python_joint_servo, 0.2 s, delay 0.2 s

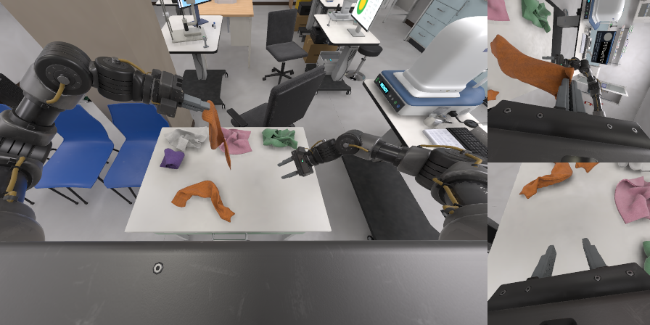R joints 57 46 -85 90 -43 15 22, 482 -178 908, -3 72 -70, 96 21 17, 50. L joints 65 46 -45 116 -62 13 158, 509 112 1238, 13 -87 -48, -10 -49 87, 3. Torso joints 872. Base. Camera 119 0 1554, 53 0 -85, 0 -100 0
right.servo_j([0.993, 0.799, -1.488, 1.575, -0.752, 0.268, 0.375])
right.gripper.move(0.050)
left.servo_j([1.139, 0.799, -0.785, 2.019, -1.075, 0.221, 2.753])
left.gripper.move(0.003)
torso.move(0.872)
base.move(0.000, 0.000, 0.000)

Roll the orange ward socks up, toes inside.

left.servo_j([1.138, 0.800, -0.785, 2.019, -1.074, 0.221, 2.753])
left.gripper.move(0.002)
